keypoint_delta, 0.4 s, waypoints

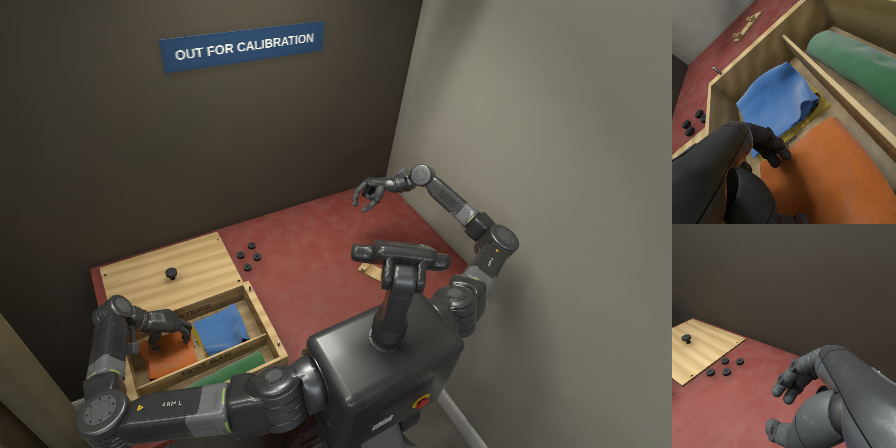R 162 934 1058, -51 76 -40, -70 -9 71, 22, tips 15 28 125, 24 66 125, 6 66 126, -10 41 66, -21 39 60. L -371 1138 647, 0 100 -1, -87 -1 -50, 58, tips 15 -10 124, 24 -83 125, 6 -83 125, -10 -40 66, -21 -39 60. Base. Camera 2026, 6 69 72, 100 -9 0

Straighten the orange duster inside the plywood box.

R500500500497500503504500497t500500499i500500500m500500499r500500499l501500499 L500503500503499503495499498t500500500i500500500m500500500r500500500l500500500 B500500500
